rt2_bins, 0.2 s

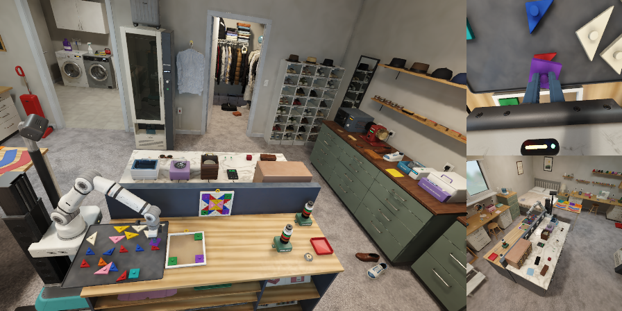R 607 -193 83, 0 -1 -100, 1 100 -1, 14. Base. Camera 801 -1061 1255, 20 83 -53, 98 -16 13

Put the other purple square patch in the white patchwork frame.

0 163 144 127 129 128 150 255 128 128 128
